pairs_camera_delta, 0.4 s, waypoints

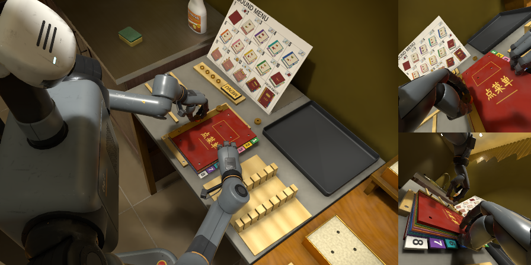R 81 78 1203, -1 -4 100, -3 -100 -4, 12, tips 17 32 124, 25 61 125, 6 61 124, -14 61 121. L -9 -57 1249, 0 61 80, -82 45 -34, 16, tips 16 -30 124, 25 -64 125, 6 -60 124, -14 -42 57. Base. Camera 1042, -1 -61 -79

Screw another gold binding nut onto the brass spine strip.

R: position x=+0 y=-1 z=+1 rotation rx=+0.0 ry=+0.1 rz=+0.0 grip=-2 thumb thumb_x=+1 thumb_y=+1 thumb_z=+0 index index_x=+0 index_y=+1 index_z=+0 middle middle_x=+0 middle_y=-1 middle_z=+0 ring ring_x=+0 ring_y=-1 ring_z=+0 | L: position x=-60 y=+28 z=-1 rotation rx=-0.2 ry=-0.1 rz=+0.1 grip=-15 thumb thumb_x=+3 thumb_y=-15 thumb_z=-4 index index_x=-1 index_y=+11 index_z=-3 middle middle_x=+0 middle_y=+4 middle_z=-1 ring ring_x=+0 ring_y=-1 ring_z=+0 | base forward=+0 left=+0 turn_left=+0.0
